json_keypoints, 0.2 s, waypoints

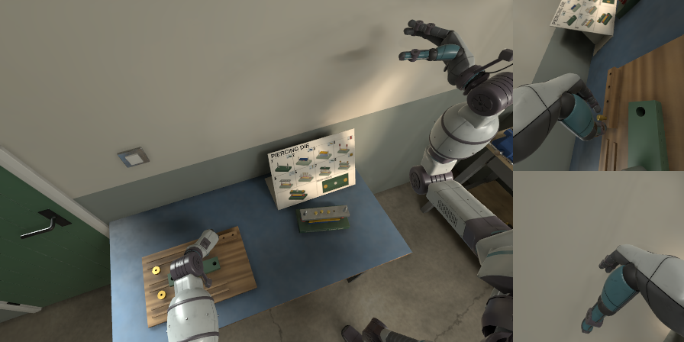R 622 -470 741, 93 36 0, 36 -93 6, 119, tips 21 -14 152, 30 130 154, 6 130 155. L 851 244 68, 45 5 -89, -20 98 -5, 13, tips 21 -35 153, 23 -82 155, 8 -54 93. Base. Camera 418 318 1156, 41 -37 -83, -71 -71 -3
{"right": {"points": [509.7, -512.6, 741.5, 597.1, -405.0, 737.2, 646.5, -534.7, 744.9], "thumb": [21.4, -13.6, 151.9], "index": [29.9, 129.6, 153.6], "middle": [5.8, 130.3, 154.5]}, "left": {"points": [796.6, 238.5, 174.7, 847.8, 260.6, 67.1, 854.5, 228.3, 68.7], "thumb": [21.2, -34.5, 153.2], "index": [23.1, -81.6, 154.9], "middle": [8.5, -54.3, 92.6]}, "base": [0.0, 0.0, 0.000]}

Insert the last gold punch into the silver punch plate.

{"right": {"points": [510.4, -514.3, 741.4, 596.5, -405.6, 737.3, 647.5, -534.7, 744.9], "thumb": [21.2, -13.5, 151.9], "index": [30.0, 129.5, 153.6], "middle": [5.7, 130.2, 154.5]}, "left": {"points": [796.6, 238.6, 174.7, 848.7, 256.7, 67.4, 853.6, 232.5, 68.6], "thumb": [21.2, -39.5, 153.2], "index": [24.2, -74.8, 155.0], "middle": [8.1, -53.8, 92.3]}, "base": [-0.3, -0.3, 0.000]}
